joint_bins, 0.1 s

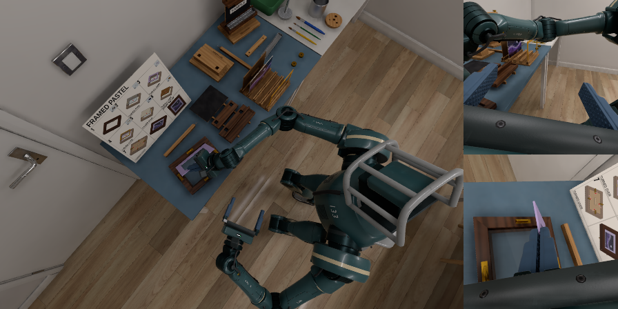R joints 79 9 -73 72 -138 61 -6, 669 51 141, 72 30 -62, 69 -41 60, 1. L joints 31 49 -16 111 -46 70 -67, 398 134 225, -6 -100 -7, -98 8 -20, 110. Torso joints 254. Base. Camera 449 179 1154, 7 -23 -97, -95 -31 0

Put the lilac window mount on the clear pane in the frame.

127 127 126 126 126 127 128 7 128 128 128 128 128 128 128 255 128 128 128 128
